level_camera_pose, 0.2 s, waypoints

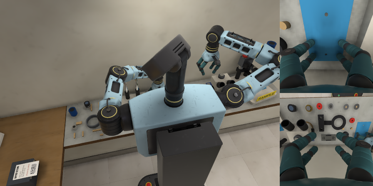R 315 754 847, 0 100 0, -98 0 -18, 42, tips 19 -29 131, 19 29 131, -19 29 131, -19 -29 131. L 45 1007 900, 0 100 0, -98 0 -19, 49, tips 19 33 131, 19 -33 131, -19 -33 131, -19 33 131. Base. Camera 1875, -6 73 68, 100 8 0
R579688462500600500402500482042t500500500i500500500m500500500r500500500 L511752475500600500402500481049t500500500i500500500m500500500r500500500 B500500500

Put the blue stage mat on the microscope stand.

R579688462500600499402500482042 L511752474500600500402500481049
